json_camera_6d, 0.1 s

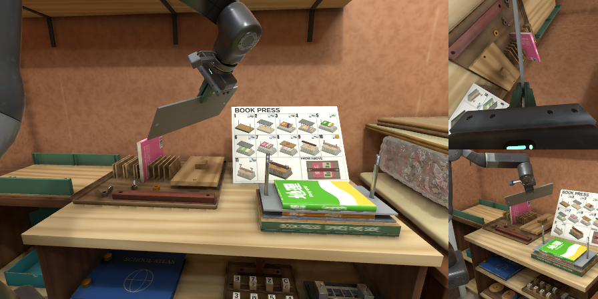R -63 -153 658, -44 48 76, -56 -81 18, 4. Base. Camera 1118, 0 -97 -24
{"arm": {"position": [-0.063, -0.153, 0.658], "rotation": [-0.702, 0.350, -0.620, -0.563, -0.806, 0.182], "gripper": 0.004}, "base": [0.000, 0.000, 0.000]}

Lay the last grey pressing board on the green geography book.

{"arm": {"position": [-0.013, -0.138, 0.630], "rotation": [-0.787, 0.326, -0.524, -0.468, -0.869, 0.162], "gripper": 0.000}, "base": [0.000, 0.000, 0.000]}
